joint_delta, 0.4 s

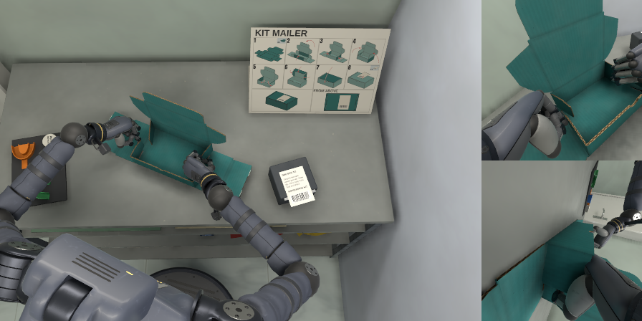R joints 32 27 -66 99 12 -30 -42, 547 15 34, 86 5 -51, -10 99 -7, 0, tips 22 36 105, 19 50 109, 7 45 63, -10 42 56, -22 42 50. L joints 17 44 -24 97 67 -50 0, 538 225 46, -1 -36 -93, -93 35 -13, 0, tips 21 -44 80, 17 -48 125, 6 -44 74, -10 -40 66, -22 -39 60. Torso joints 774. Base. Camera 80 -228 1314, 35 9 -93, 26 -96 1

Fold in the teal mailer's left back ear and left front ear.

R481495506478467530496500t498517490i505479481m500499500r500499500l501500500 L568461439524415366641500t501500500i499499500m500501500r500500500l500500500 T499 B500500500
